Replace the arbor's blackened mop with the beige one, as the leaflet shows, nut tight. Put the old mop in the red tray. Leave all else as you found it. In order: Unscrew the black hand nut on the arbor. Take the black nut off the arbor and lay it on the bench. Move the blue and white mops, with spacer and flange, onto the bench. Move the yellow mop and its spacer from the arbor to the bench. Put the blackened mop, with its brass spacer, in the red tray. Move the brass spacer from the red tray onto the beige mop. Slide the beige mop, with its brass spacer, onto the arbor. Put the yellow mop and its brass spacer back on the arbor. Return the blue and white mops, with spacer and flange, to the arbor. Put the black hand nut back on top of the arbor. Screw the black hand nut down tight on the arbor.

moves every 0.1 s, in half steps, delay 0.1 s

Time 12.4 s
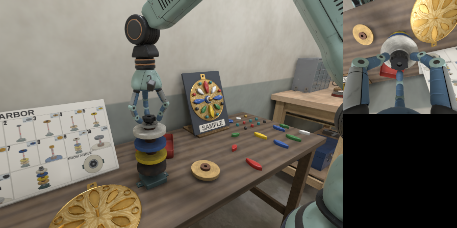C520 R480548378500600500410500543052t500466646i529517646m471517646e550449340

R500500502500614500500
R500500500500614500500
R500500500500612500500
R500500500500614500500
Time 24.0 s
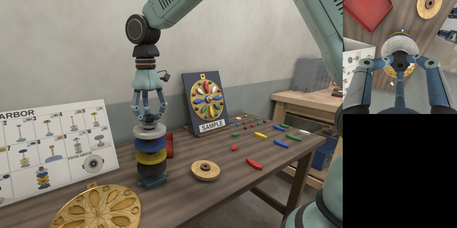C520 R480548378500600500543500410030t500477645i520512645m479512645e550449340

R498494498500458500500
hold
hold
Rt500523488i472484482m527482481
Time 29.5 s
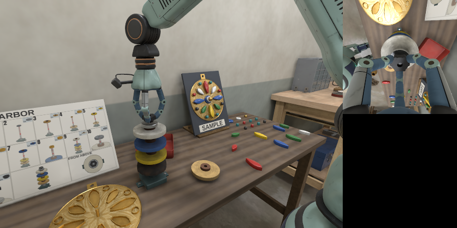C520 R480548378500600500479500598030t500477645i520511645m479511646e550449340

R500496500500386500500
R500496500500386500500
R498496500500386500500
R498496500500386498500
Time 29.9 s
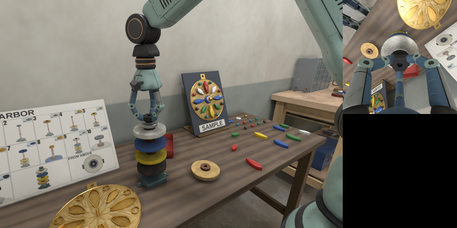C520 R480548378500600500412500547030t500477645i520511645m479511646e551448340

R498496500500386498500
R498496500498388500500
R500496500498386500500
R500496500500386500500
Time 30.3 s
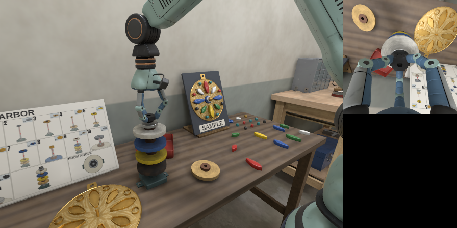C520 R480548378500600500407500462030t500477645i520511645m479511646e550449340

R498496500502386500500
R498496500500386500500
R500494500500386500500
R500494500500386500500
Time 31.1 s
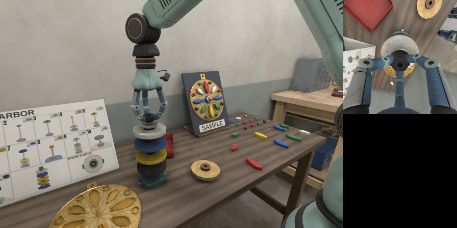C520 R480547378500600500543500410030t500477645i520511645m479511646e550449340

R500494500502458500500
hold
hold
Rt500521489i471484481m530484480
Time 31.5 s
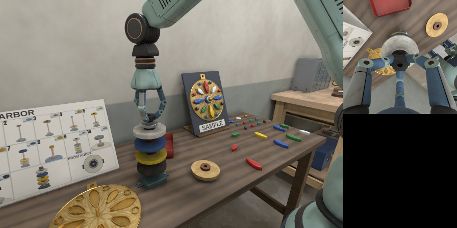C520 R480547378500600500576500435030t500477645i521511645m480512646e550449340

Rt500508497i489494495m511494495
Rt500499500i501500500m499500500
R500496500t500497500i502501500m498501500
Rt500495500i504502500m496502500
Rt500491501i507504500m493504500
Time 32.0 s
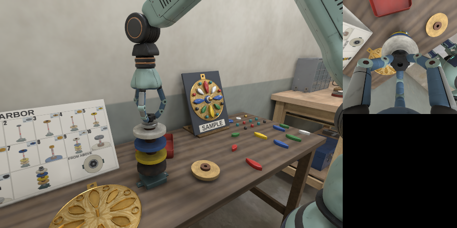C520 R480547378500600500575500434036t500474645i523513646m477513646e550448340

Rt500493501i507504500m493504500
Ri504503501m495503501
R500500500498508500500m498501500
R500500500500548500500
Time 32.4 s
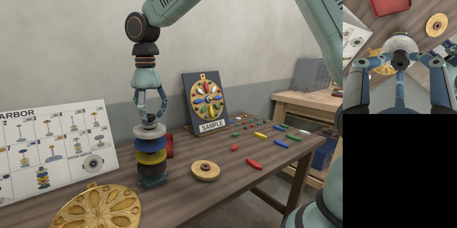C520 R480547378500600500575500434051t500467646i529517646m470517647e550448340

R500500500500592500500t500499500
R500502500500610500500
R500502500500614500500
R500500500500614500500
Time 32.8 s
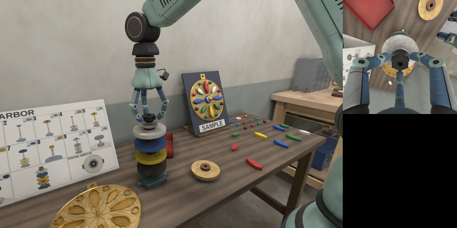C520 R480547378500600500516500401052t500466646i529517647m470517646e550449340

R500500500500614500500
R500500500500614500500
R500500500500614500500
R500500500500614500500
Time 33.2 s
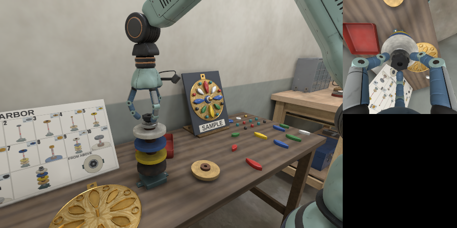C520 R480547378500600500435500424052t500466646i529517647m470517646e550448340

R500500500500614500500
R500500500500614500500
R500500500500616500500
R500500500500616500500
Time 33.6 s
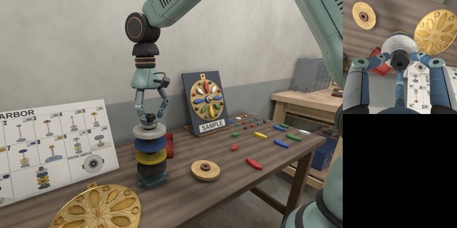C520 R480547378500600500401500489052t500466646i529517647m470517646e550448340

R500500500500614500500
R500500500500614500500
R500500500500614500500
R500500500500614500500
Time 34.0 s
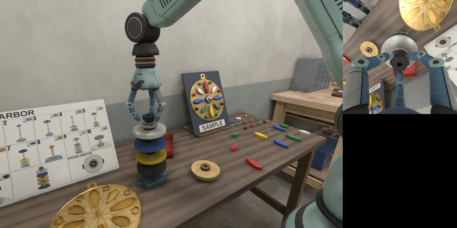C520 R480547378500600500436500577052t500466646i529517647m470517646e550449340

R500502500502614500500
R500502500502616500500
R500500500500616502500
R500500500500614502500
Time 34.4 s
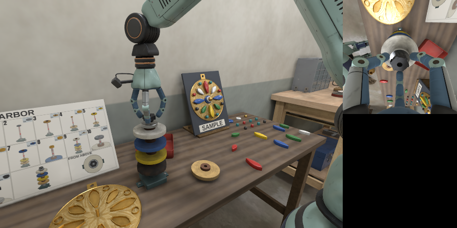C520 R480547378500600500518500598052t500466646i529517647m470517646e550449340

R502500500500614500500
R500500500500614500500
R500500500500608500500
R500500500500564500500
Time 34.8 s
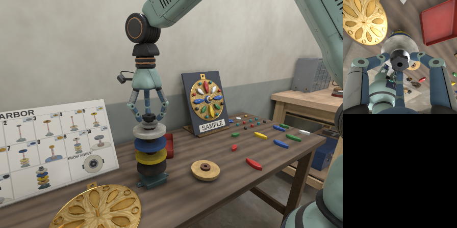C520 R480547378500600500582500558052t500466646i529517647m470517646e550449340

R500500500500522500500
hold
hold
Rt500511500i489494499m510495500
hold
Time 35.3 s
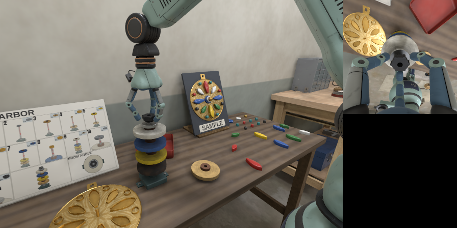C520 R480547378500600500595500532052t500466646i529517647m470517646e550449340

Rt500511500i490494500m510494500
Rt500503499i495497498m505497498
Rt500513494i481489490m518490491
Rt500521489i472484482m526485483
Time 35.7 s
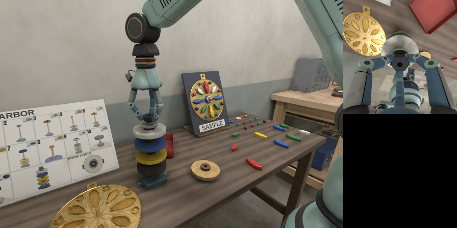C520 R480547378500600500595500532034t500475647i522513647m478513647e550449340

R500500500500476500500t500520490i474485484m525486485
R500498500500432500500t500520490i473484483m526485484
R500496500500404500500
R500496500500394500500t500522489i472482481m528485482
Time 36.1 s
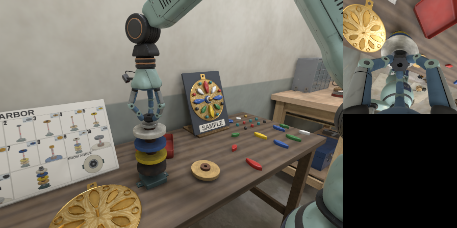C520 R480547378500600500584500554031t500477646i520512646m479512646e550449340

R500496500500394500500t500525486i469480477m532483478
R500496500500392500500t500528484i466479473m535482475
R500496500500394500500t500529483i464478471m536481473
R500496500500392500500
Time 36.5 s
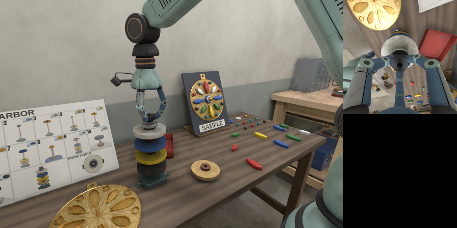C520 R480547378500600500509500600031t500477645i520512646m479511646e550448340

R500494500500394500500
R500494502500392500500
R500494502500390500500
R500494500500392500500
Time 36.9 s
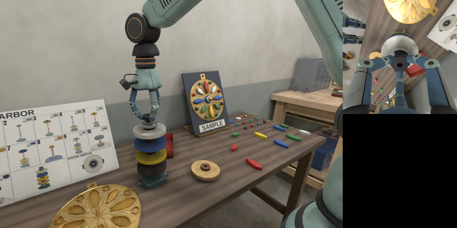C520 R480547378500600500433500574030t500477645i520512646m479511645e551448340

R500494500500394500500
R500494502500392500500
R500492502500392500500
R498492500500394500500
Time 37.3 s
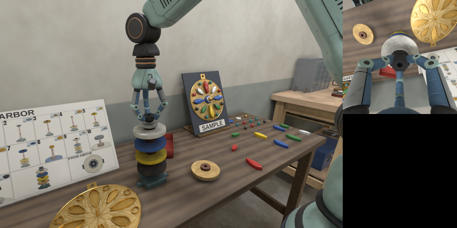C520 R480547378500600500400500501030t500477645i520512646m479511645e551448340

R498492500500394500500
R500492500500392500500
R498492500500394500500
R498492500500392500500
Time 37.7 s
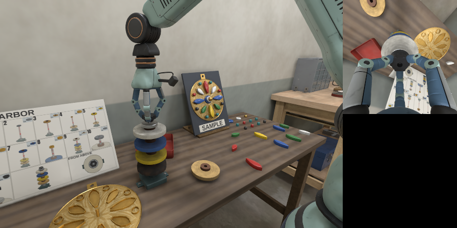C520 R480547378500600500430500428030t500477645i520512646m479511645e550448340

R500492500500392500500
R500490500502394500500i465477471m536482473
R500492500500392500500
R500500500500392500500
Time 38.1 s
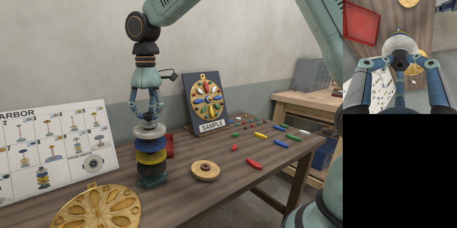C520 R480546378500600500494500400030t500477645i520512646m480512645e551448340

R500502500500416500500
R500500498500460500500
hold
Rt500526485i466479474m532482477
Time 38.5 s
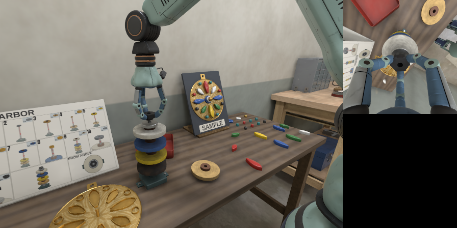C520 R480546378500600500551500414030t500477645i521511646m481512645e551448340

Rt500521490i472483482m526485484
R500488500500508500500t500519490i473483482m525486485
R500468500500518500500t500520490
R508454502500530500500
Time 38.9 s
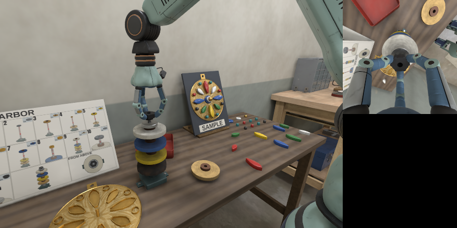C520 R480545378500600500549500413031t500477645i521511646m480512645e551448340

R520452503500538500500
R542462504500544500500t500522489i471483481m527485484
R568480506500550500500t500525487i468481477m530483480
R589494509500552498500t500528484i464479473m533481476
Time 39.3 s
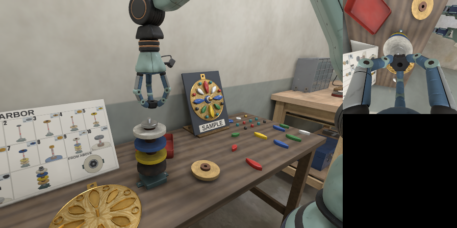C520 R485535378499600500523500403031t500476645i521511646m480512645e557445337

R601498511500556498500t500529483i463479471m534481474
R601500509500556500500
R603500509500558500500
R605500510500560498500
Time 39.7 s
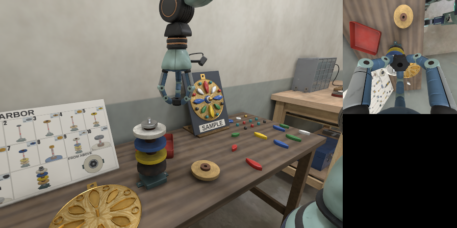C520 R506535380499600500481500402030t500477645i521512646m480512645e571439331

R605502510500560498500
R601508511500560498500
R603516511500566498500
R601526511500570498500
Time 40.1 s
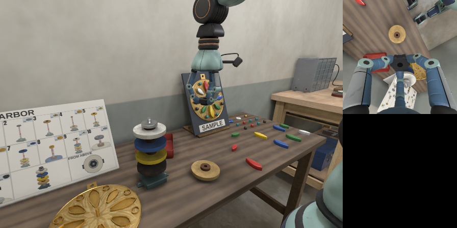C520 R529535383499600500439500421030t500477645i521512646m480512645e582437323

R595536509500574498500
R589548509500578498500
R581562510500580498500
R569574508500580498500
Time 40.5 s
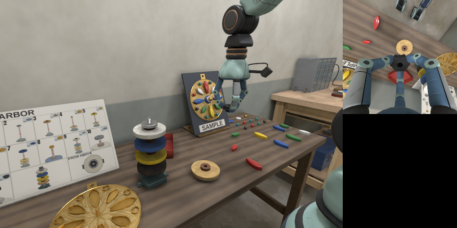C520 R550543385499600500406499466030t500477645i521512646m480512645e584436317

R556584507500578498500
R544592506500576498500
R532598502500574498500
R520600501502568498500
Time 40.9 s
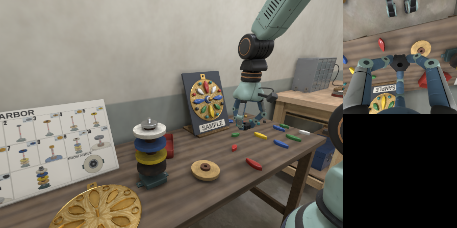C520 R564564386499600499405500532030t500477645i521512646m480512645e579438331

R510602501502564500500
R504602502500560500500
R502598502500556500500
R500586500502548500500
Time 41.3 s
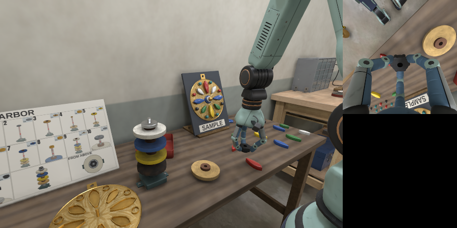C520 R566584386500600499427500569030t500477645i521512646m480512645e575444347

R500564498502536500500
R500540498502522500500
hold
R500502500500502500500t501526486i465479473m531481478
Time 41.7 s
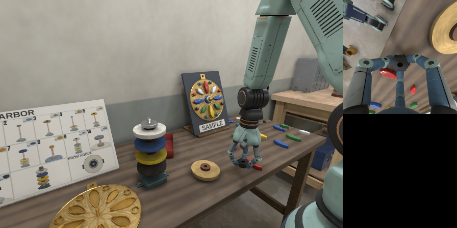C520 R566599386500600500450500586030t500477645i521512646m481512645e570452362

Rt501520490i471482481m525485485
Rt501519491i473483482m524485486
R500508500
R500520500m524486486
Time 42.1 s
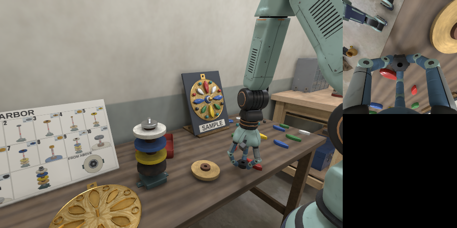C520 R566599386500600500450500587031t500476645i521512646m480512645e570453362

R500528502
R502528502
R502524502
R502518500
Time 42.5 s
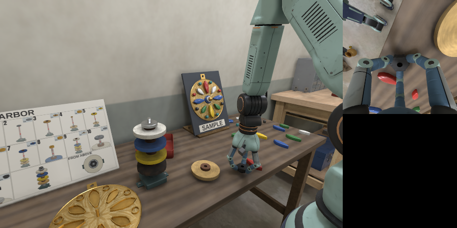C520 R566605387500600500450500587031t500476645i521511646m480512645e569458369

R500512500t500511496i485491493m513493494
Rt500501500i499500500m501500500
Rt500498500i502501500m498501500
Rt500496500i503502500m497502500
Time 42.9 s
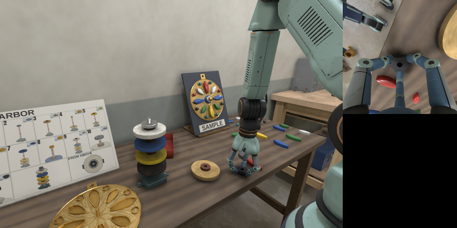C520 R567607387500600500450500587033t500475646i522512646m479512646e569459370

Rt500491500i508505500m492505500
Rt500489500i509506500m491506500
R500500500t500493501i507504501m493504501
Rt500498501i503502501
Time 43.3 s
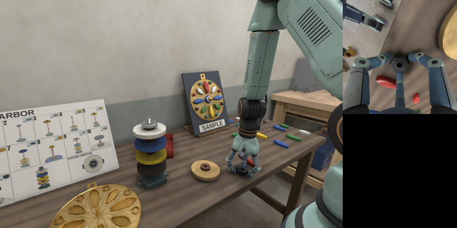C520 R566607387500600500450500587052t500465646i529517646m471517646e568459370

hold
hold
hold
R500478500
R500452500t500494500i505503500m495503500
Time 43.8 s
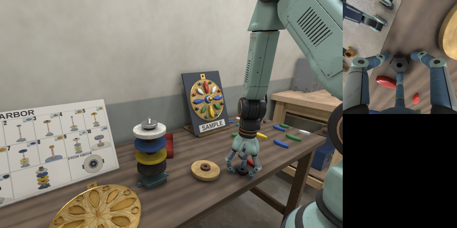C520 R566607387500600500450500587055t500465647i531518647m469518647e569458368

R500430498t500482500i515509500m485509500
R500418498t500471500i525514500m475514500
R500408500t500471500i525515500m475514500
R498404500i517510499
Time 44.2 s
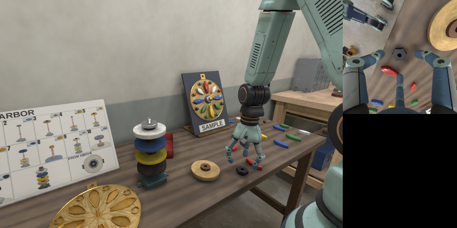C520 R566593387500600500450500587085t500449647i543525648m457525647e572449356

R494410500t500492499
R490420501
R482422503
R472416507
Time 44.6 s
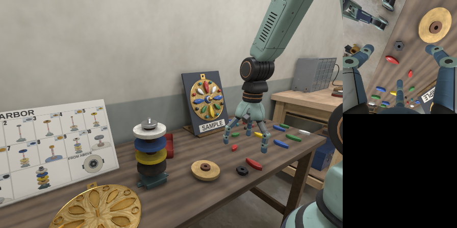C520 R565573387500600501450500587122t500430647i560535647m440534647e577440337

R458416508
R446420511
R435426511498502500500
R423436512498506500500
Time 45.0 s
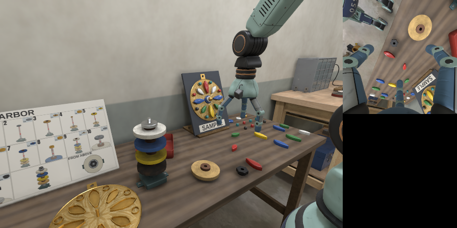C520 R555552389500600500451500587123t500430646i560535647m440535647e581437324

R414450511500506502500
R406462507500506502500
R402472501498508502500
R400482497498508502500
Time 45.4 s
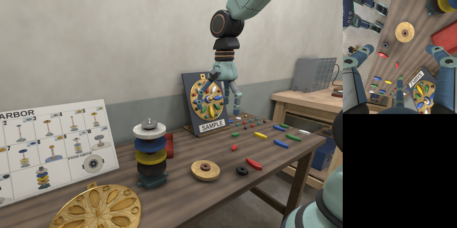C520 R538542390501600501454500589123t500430646i560535647m440535647e579437326

R398490493500506502500
R397496489500506502500
R397500483500506502500
R399502479500504502500
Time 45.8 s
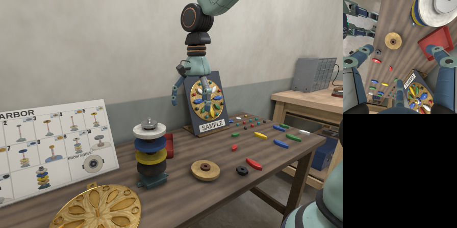C520 R513539388501600500460500592123t500430646i560535647m440535647e569440334

R400502473498504502500
R402500469498506502500
R412502469500506502500
R424502470500504502500
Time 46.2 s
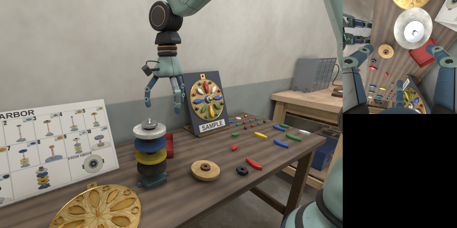C520 R494539383501600500463501593123t500430646i560535647m440535647e560444338

R443500477
R461500488500502502500
R482502495
hold
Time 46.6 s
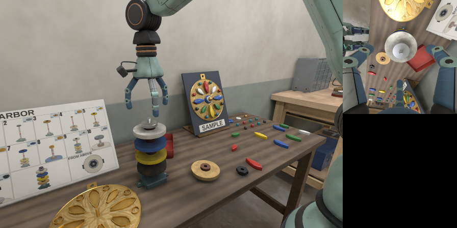C520 R480539378501600500466500594123t500430646i560535647m440535647e552447339

R500500500
hold
hold
R500520498
R500542496498500502500
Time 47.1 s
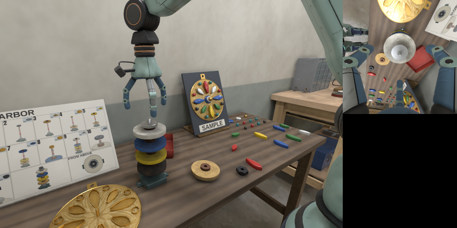C520 R480539378500600500466500594123t500430646i560535647m440535647e552447339

R498560498
R498568500
R500572500
R502570500
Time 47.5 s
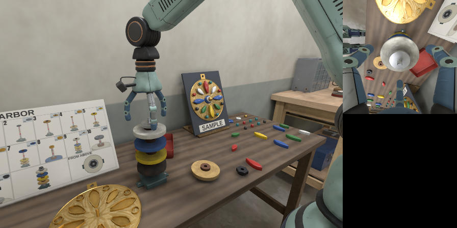C520 R480551378499600499466501594123t500430646i560535647m440535647e549450341

R500564500
R500554500
R500542500
R500532500
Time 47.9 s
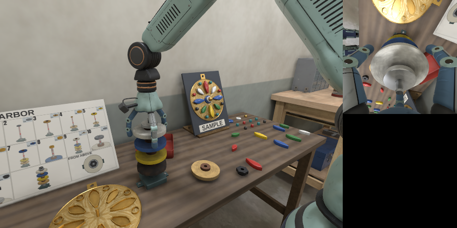C520 R480567378500600499466501594123t500430646i560535647m440535647e543454345

R500516500
R500504500
hold
Rt500514500i490494500m510494500
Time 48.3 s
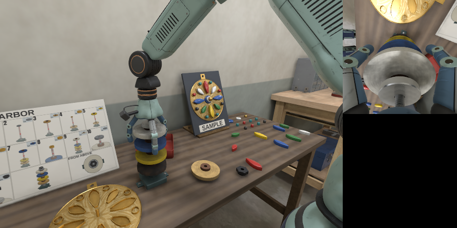C520 R480570378499600499466500594123t500430646i560535647m440535647e542455345

hold
Ri490494500m510495500
Rt500497500i500500501m501500500
Rt500502501i493496501m509495501
Rt500509501i485492501m516490501
